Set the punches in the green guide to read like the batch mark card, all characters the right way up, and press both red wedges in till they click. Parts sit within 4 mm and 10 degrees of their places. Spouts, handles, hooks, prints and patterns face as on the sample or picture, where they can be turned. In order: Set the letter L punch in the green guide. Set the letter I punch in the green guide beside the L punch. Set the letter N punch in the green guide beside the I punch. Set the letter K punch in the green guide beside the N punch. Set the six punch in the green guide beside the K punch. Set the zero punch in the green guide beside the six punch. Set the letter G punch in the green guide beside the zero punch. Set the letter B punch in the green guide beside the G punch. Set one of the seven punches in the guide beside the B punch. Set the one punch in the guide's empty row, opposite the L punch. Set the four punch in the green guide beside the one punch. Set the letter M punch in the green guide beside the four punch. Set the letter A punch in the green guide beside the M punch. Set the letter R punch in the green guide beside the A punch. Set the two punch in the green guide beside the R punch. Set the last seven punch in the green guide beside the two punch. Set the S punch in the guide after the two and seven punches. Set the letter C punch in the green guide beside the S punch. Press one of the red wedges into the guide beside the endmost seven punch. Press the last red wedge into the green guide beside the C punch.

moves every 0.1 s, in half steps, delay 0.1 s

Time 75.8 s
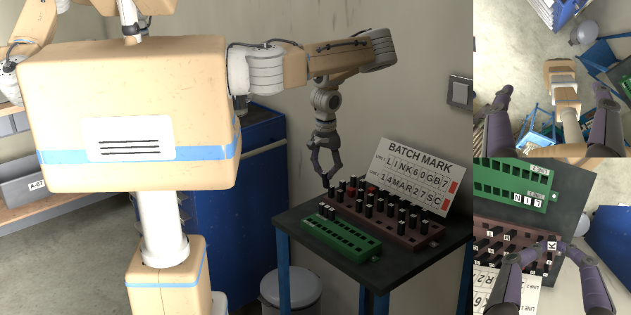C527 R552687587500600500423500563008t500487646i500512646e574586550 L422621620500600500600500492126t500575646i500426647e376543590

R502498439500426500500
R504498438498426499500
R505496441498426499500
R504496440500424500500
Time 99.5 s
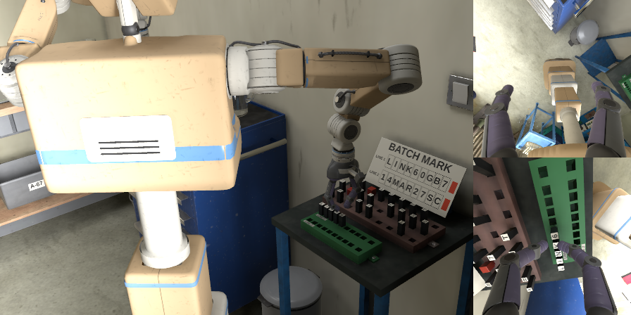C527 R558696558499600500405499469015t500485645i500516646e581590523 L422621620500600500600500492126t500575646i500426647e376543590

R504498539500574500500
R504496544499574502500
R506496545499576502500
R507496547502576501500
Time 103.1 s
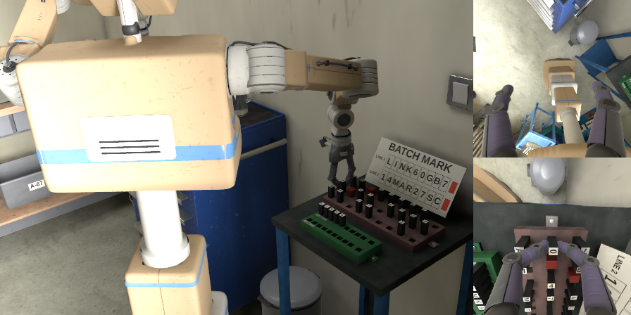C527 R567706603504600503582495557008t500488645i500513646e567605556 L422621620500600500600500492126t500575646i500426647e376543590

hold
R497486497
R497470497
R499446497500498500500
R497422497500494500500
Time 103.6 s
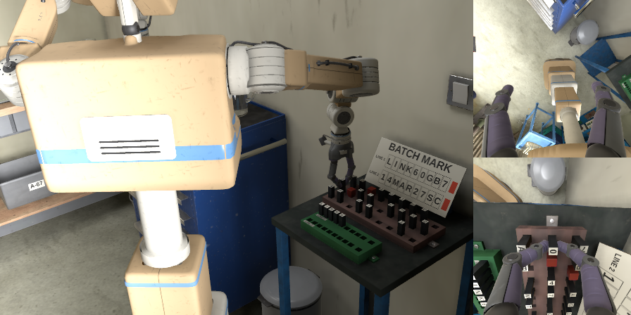C527 R567703603504600503582495557008t500488645i500513646e568603556 L422621620500600500600500492126t500575646i500426647e376543590

R496420494500480500500
R497440488499462502500
R496464480499448502500
R495482473498436499500
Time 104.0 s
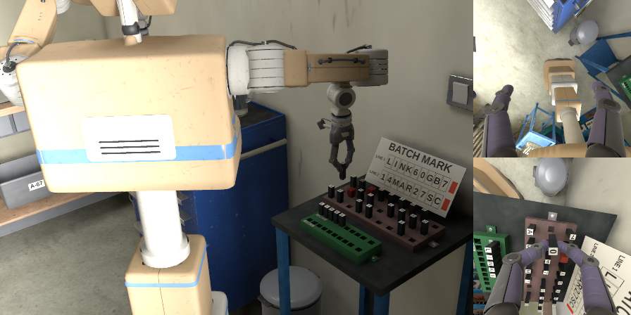C527 R567688602504600504572495569008t500488645i500513646e572596552 L422621620500600500600500492126t500575646i500426647e376543590

R494494464498430499500
R493496457500430500500
R492496450500428500500e516488466
R492496450499430502500e513484471
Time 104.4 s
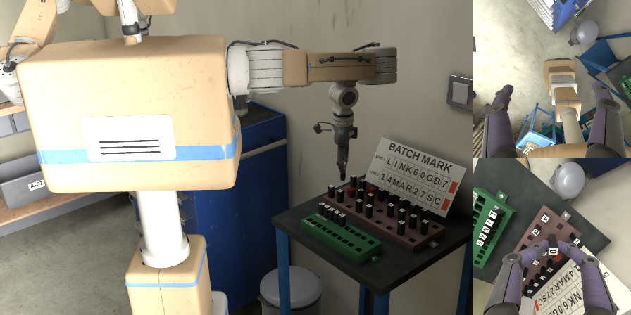C527 R566686595502600505528495596008t500488645i500513646e575594545 L422621620500600500600500492126t500575646i500426647e376543590

R492496450497432501500
R493496448498430499500
R493498448500428500500
R493498448500430500500
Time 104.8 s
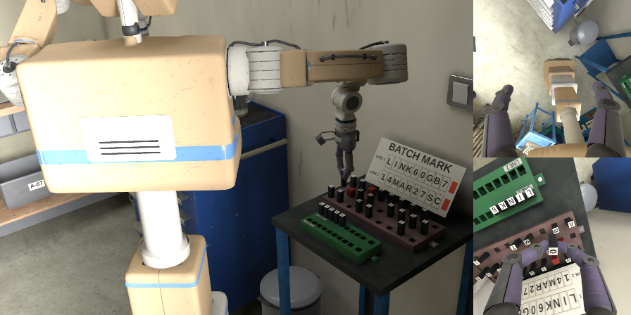C527 R564686584499600504475496597008t500488645i500513646e579591536 L422621620500600500600500492126t500575646i500426647e376543590

R493496448498430499500
R493496448498428499500
R493496448500430500500
R493496448500430500500
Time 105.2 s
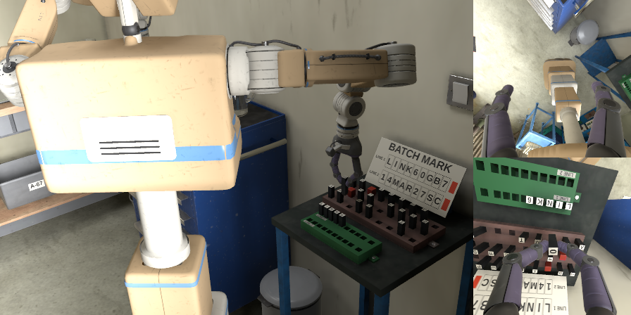C527 R563687573498600503429496570008t500488645i500513646e580589528 L422621620500600500600500492126t500575646i500426647e376543590

R491496447498428499500
R491496447497430501500
R492496450499430502500
R492496455500428500500
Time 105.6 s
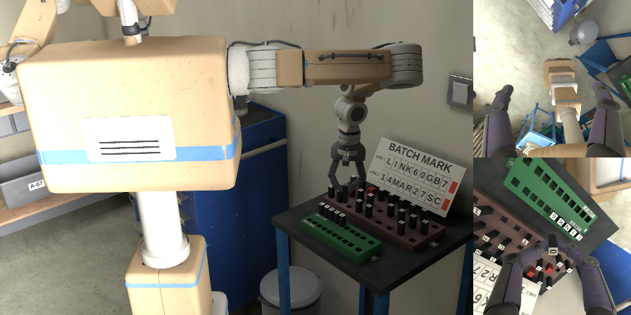C527 R562686562497600501403497524008t500488645i500513646e581587520 L422621620500600500600500492126t500575646i500426647e376543590

R494496460501428498500
R494498464500430500500
R496498471500434500500
R496500480500444500500
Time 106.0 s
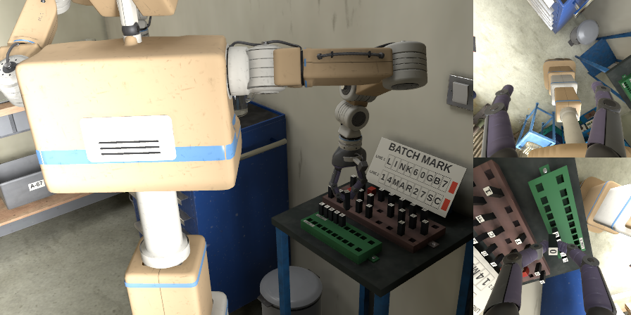C527 R561687554497600499404496471008t500488645i500513646e581585514 L422621620500600500600500492126t500575646i500426647e376543590

R495516487500460500500
R497538492500480500500
R497542497501492498500
R499532497
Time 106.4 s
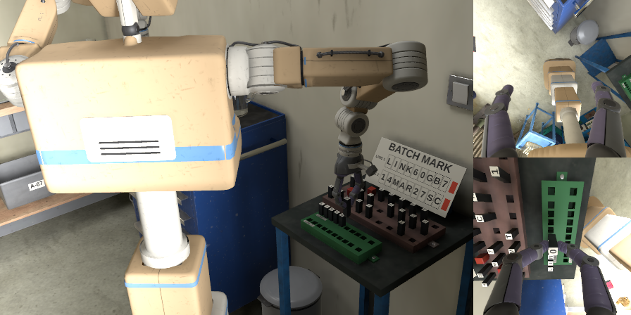C527 R561691551497600498418496444008t500488645i500513646e581586515 L422621620500600500600500492126t500575646i500426647e376543590

R497518497
R497504497
hold
hold
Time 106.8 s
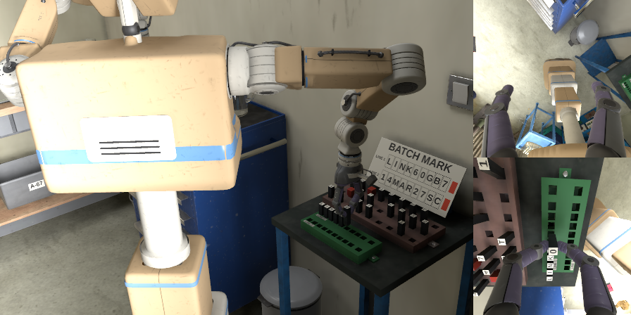C527 R561697550498600498418497442008t500488645i500513646e581588517 L422621620500600500600500492126t500575646i500426647e376543590

hold
R499504502
R499512502
R498522499
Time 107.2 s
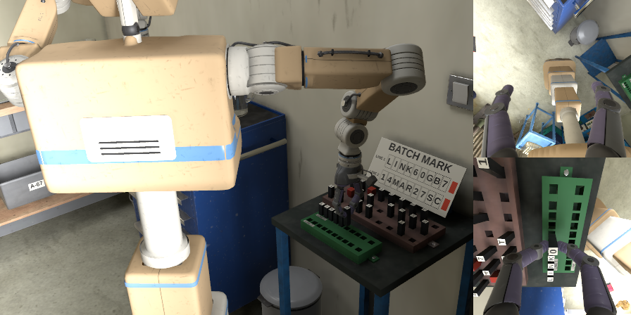C527 R561698551498600498418497443008t500488645i500513646e581589518 L422621620500600500600500492126t500575646i500426647e376543590

R499528497
R499526497
R499520497
R496510498
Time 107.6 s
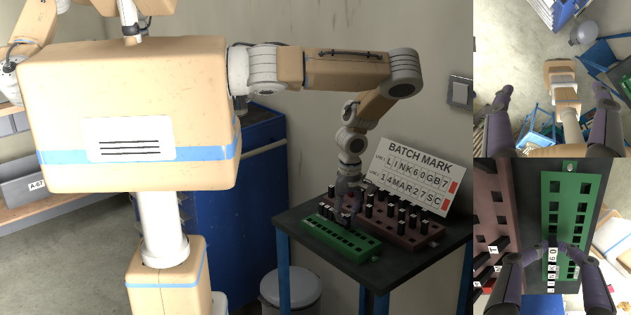C527 R561704551498600498418497443008t500488645i500513646e581592521 L422621620500600500600500492126t500575646i500426647e376543590

hold
hold
hold
R498498499t500510495i500484493
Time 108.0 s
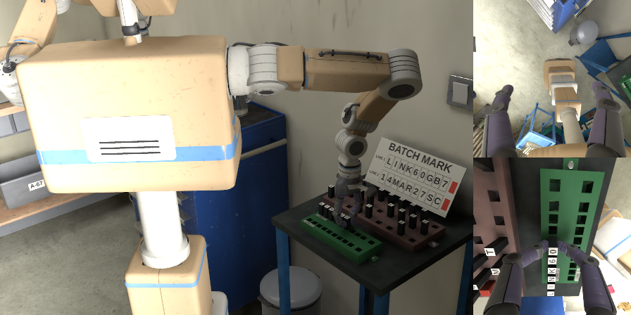C527 R561705551498600498418497443008t500488645i500513646e581592522 L422621620500600500600500492126t500575646i500426647e376543590

R498500499t500501500i500499500
R498496499t500498500i500502500
R498490499t500496500i500504500
R497478497
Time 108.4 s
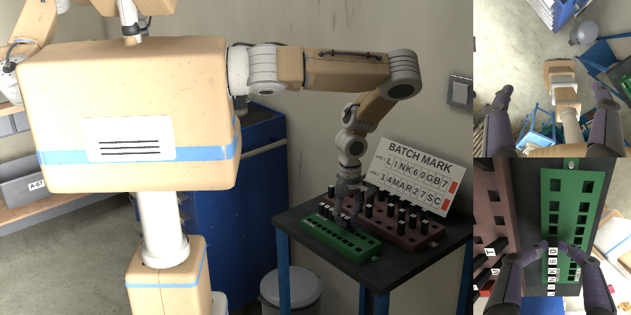C527 R561705551498600498418497443012t500486646i500515646e581593522 L422621620500600500600500492126t500575646i500426647e376543590

R499464497
R508458506t500498500
R523460517t500498500
R548476535i500501500
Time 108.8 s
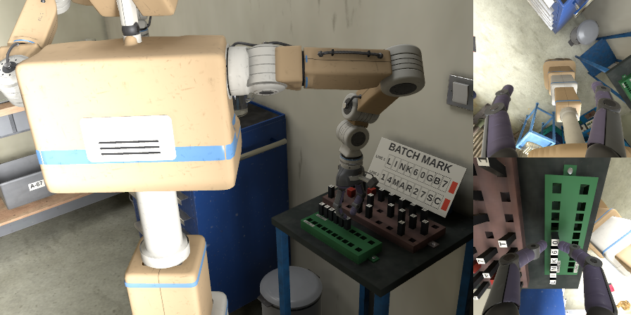C527 R563698552498600499418497443017t500483646i500517646e581589519 L422621620500600500600500492126t500575646i500426647e376543590

R570490552
R580496561501500498500t500499500
R583496563502500496500e496510547
R587496565e491512558
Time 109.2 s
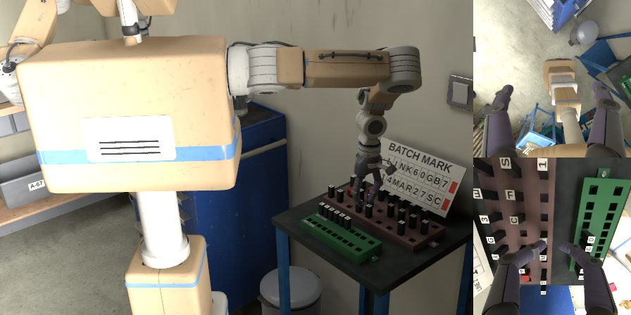C527 R578697564498600499418497443020t500482646i500518646e581590522 L422621620500600500600500492126t500575646i500426647e376543590

R581496562502500496500e487514567
R569498552502500496500
R552502540
R530522521502500496500
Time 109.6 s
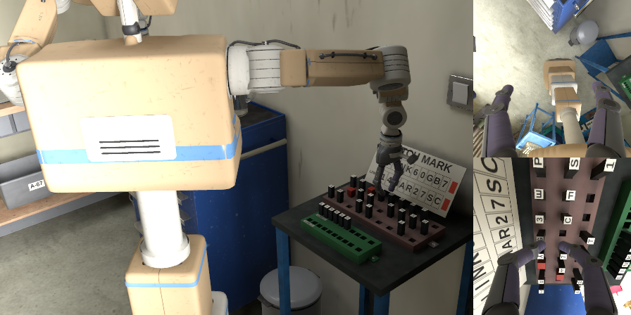C527 R595697577499600500418498443020t500481646i500518646e579593535 L422621620500600500600500492126t500575646i500426647e376543590

R513538506
R503536499
R498526499
R496512498
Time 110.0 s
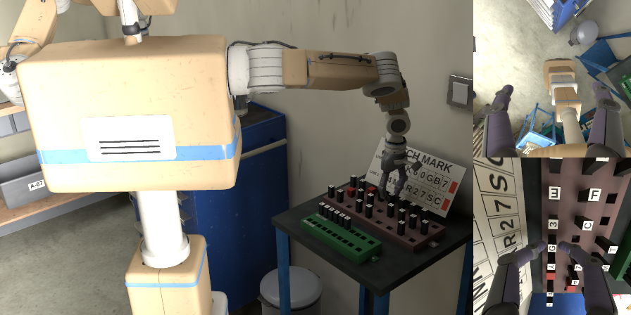C527 R599704579499600500418500443020t500481646i500518646e576598542 L422621620500600500600500492126t500575646i500426647e376543590

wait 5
R497496497
hold
hold
Rt500504500i500496500
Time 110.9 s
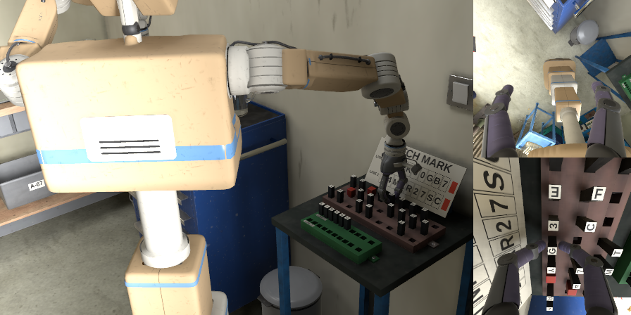C527 R599706579500600500418500443020t500481646i500518646e575599543 L422621620500600500600500492126t500575646i500426647e376543590

hold
R497494497
Rt500504500i500496500
Rt500504500i500496500
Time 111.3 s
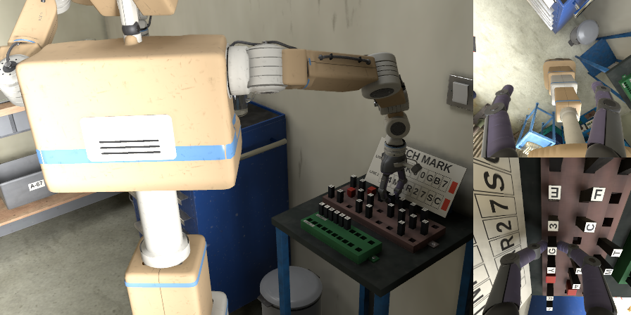C527 R599705579500600500418500443013t500485646i500515646e575599543 L422621620500600500600500492126t500575646i500426647e376543590

Rt500499500i500499500
Rt500506497i500489495
Rt500514493i500478489
Rt500521490i500471484
Rt500520490
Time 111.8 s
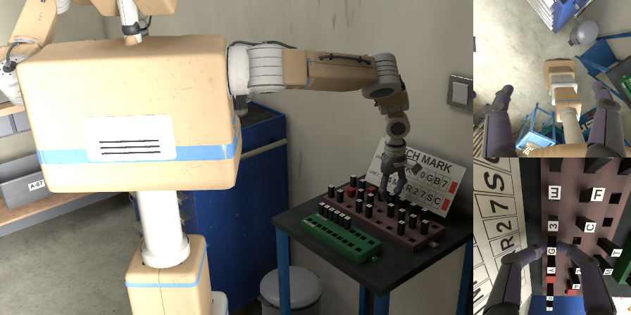C527 R599705579500600500418500443009t500487645i500512645e575599543 L422621620500600500600500492126t500575646i500426647e376543590

hold
hold
R496492498
R496478498
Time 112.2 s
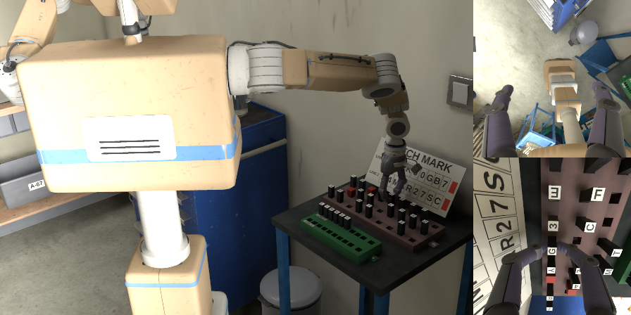C527 R599705579500600500418500443008t500487645i500512645e575599543 L422621620500600500600500492126t500575646i500426647e376543590

R497460497
R496434494
R491416491
R476426480
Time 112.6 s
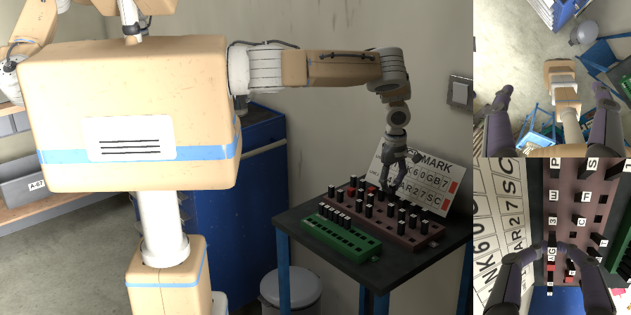C527 R599695579500600500418500443008t500487645i500512645e577594539 L422621620500600500600500492126t500575646i500426647e376543590

R460450464
R443474447
R429490434
R423496429
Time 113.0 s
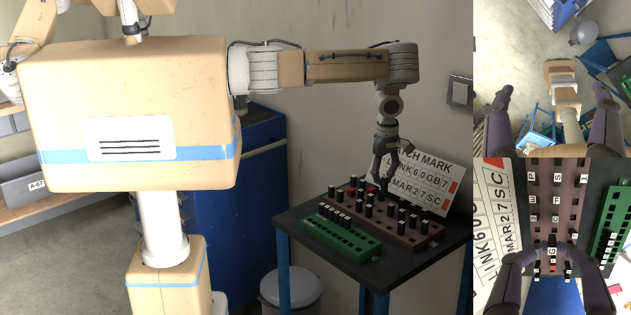C527 R589686570501600500418501443008t500487645i500512645e581588526 L422621620500600500600500492126t500575646i500426647e376543590

R422496426
R423498429
R424498432
R435500441
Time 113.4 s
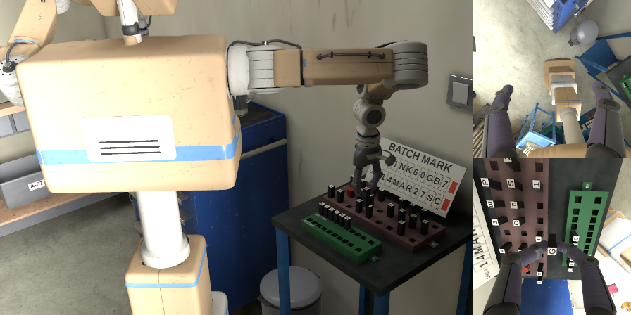C527 R572686555501600500418501443008t500487645i500512645e581585513 L422621620500600500600500492126t500575646i500426647e376543590

R451506453
R469526472
R486544487
R495540496
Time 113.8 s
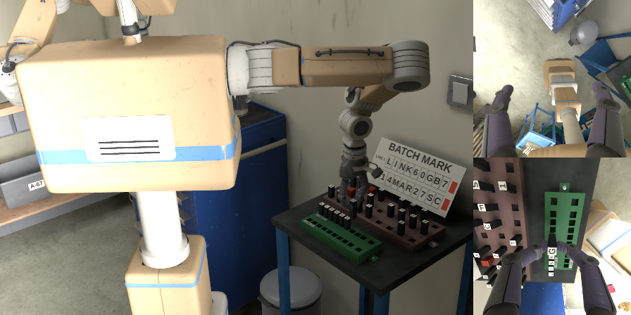C527 R564691547500600500418500443008t500487645i500512645e581584509 L422621620500600500600500492126t500575646i500426647e376543590

R499524497
R497510497
R497500497
hold
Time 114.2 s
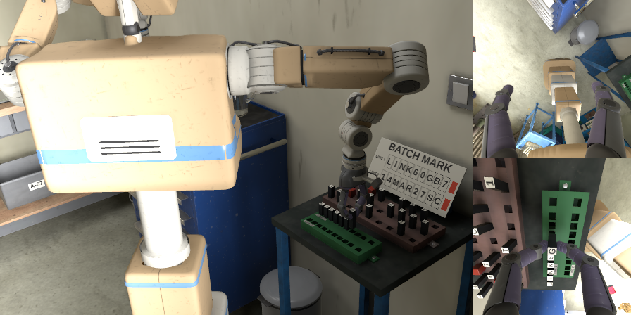C527 R564697546500600500418500443008t500487645i500512645e581586512 L422621620500600500600500492126t500575646i500426647e376543590

hold
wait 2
R498498499
R497498501
hold
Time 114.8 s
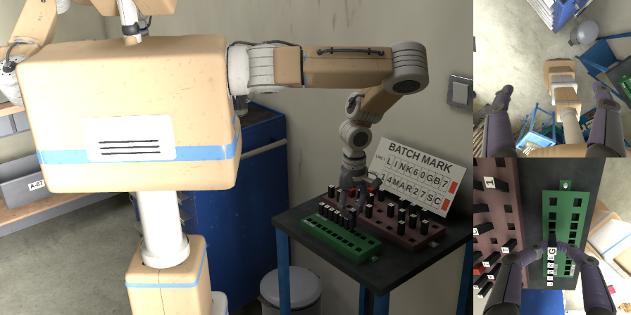C527 R564697546500600500418500443008t500487645i500512645e581586513 L422621620500600500600500492126t500575646i500426647e376543590

hold
hold
R496504498
R499512497
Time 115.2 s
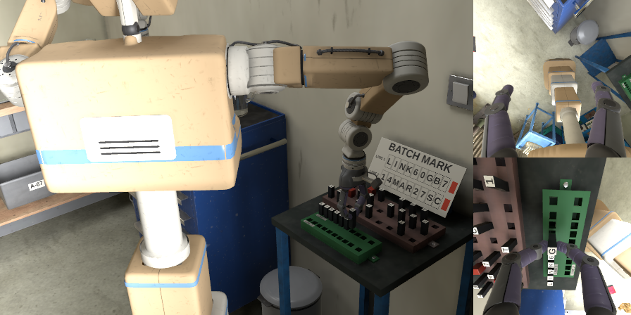C527 R564697547500600500418500443008t500487645i500512645e581586513 L422621620500600500600500492126t500575646i500426647e376543590

R499520497
R498526499
R497528497
R497520497
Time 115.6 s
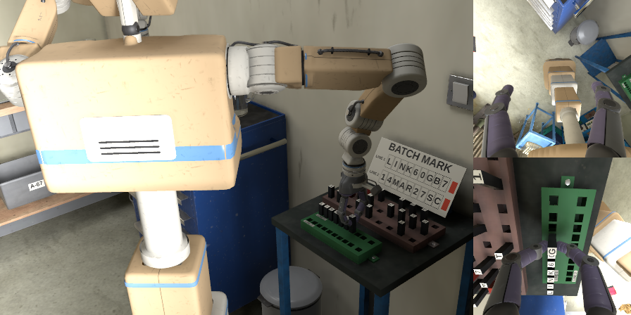C527 R564703547500600500418500443008t500487645i500512645e581589516 L422621620500600500600500492126t500575646i500426647e376543590

R497510497
hold
hold
hold
R498498499t500510496i500485494
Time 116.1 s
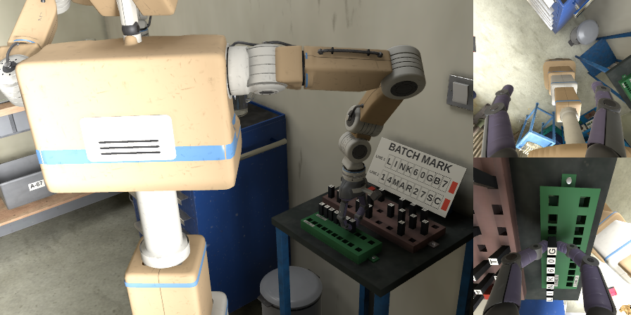C527 R564705547500600500418500443008t500487645i500512645e581590518 L422621620500600500600500492126t500575646i500426647e376543590

R498500499t500499500i500499500
Rt500498500i500502500
R498490499
R498476499
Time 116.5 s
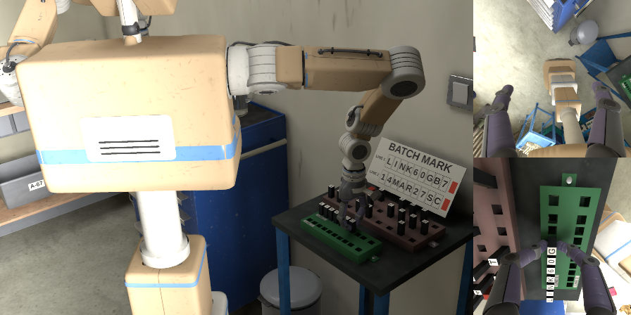C527 R564705547500600500418500443012t500485645i500514646e581590518 L422621620500600500600500492126t500575646i500426647e376543590

R496464498
R499458502500506500500
R498460510499516502500
R496476527499534502500t500499500i500501500
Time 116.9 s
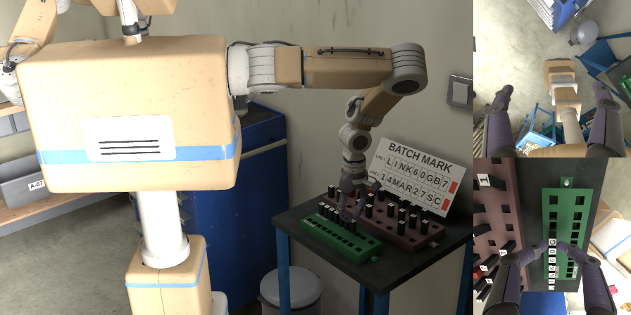C527 R564698547500600500416500446013t500485645i500514646e581587515 L422621620500600500600500492126t500575646i500426647e376543590

R497492540497552501500t500498501i500502501
R496496556498562504500
R497496565498566504500t500498501i500502501
R498498567498568504500e495514557
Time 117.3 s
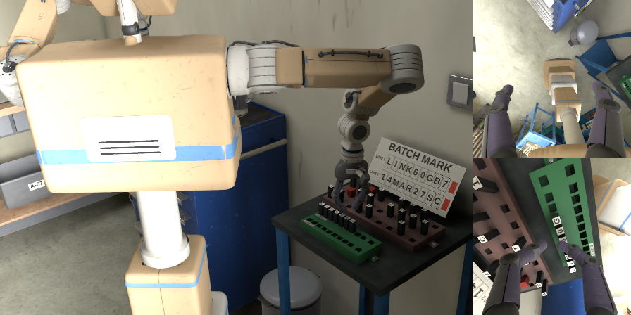C527 R563696558497600500402497482016t500483646i500516646e581589520 L422621620500600500600500492126t500575646i500426647e376543590

R497498569500570504500e494508557
R496496571503570503500
R495496568503568503500
R496496566503570503500
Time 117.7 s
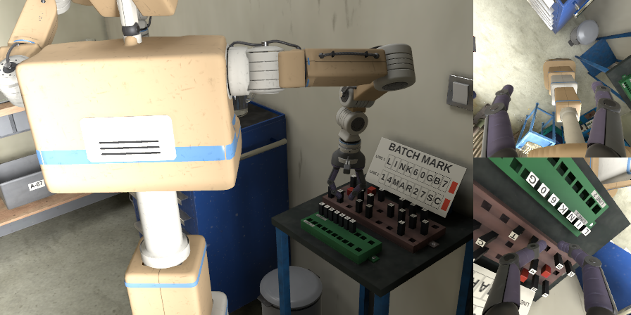C527 R563696574494600502406494534017t500483646i500516647e580591531 L422621620500600500600500492126t500575646i500426647e376543590

R497496558503568503500
R496496547503562503500
R496500533504552502500
R498514519502534501500
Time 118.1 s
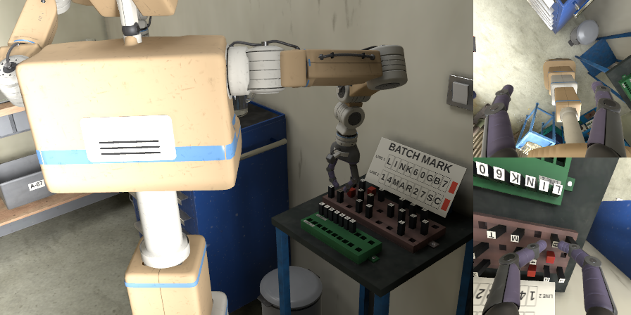C527 R563697586493600506433491574017t500483646i500517647e578593538 L422621620500600500600500492126t500575646i500426647e376543590

R498526510502518501500
R497530501
R499522497
R499510497
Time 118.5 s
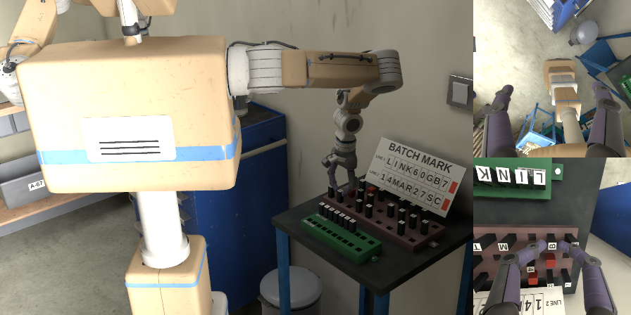C527 R563702588494599508443490581017t500483646i500517647e576596542 L422621620500600500600500492126t500575646i500426647e376543590

hold
hold
hold
hold
Rt500505500i500495500
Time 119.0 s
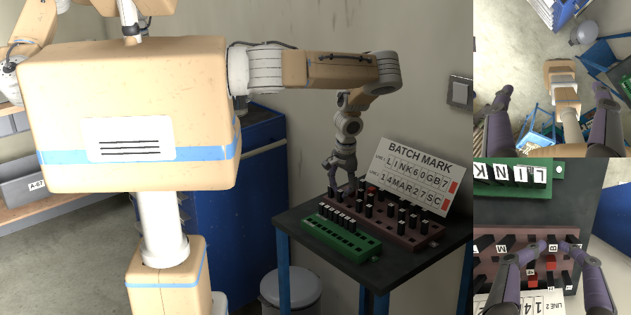C527 R563703588494599508443490581017t500483646i500516647e576597542 L422621620500600500600500492126t500575646i500426647e376543590

hold
Rt500505500i500495500
Rt500501499i500498499
Rt500509496i500487494
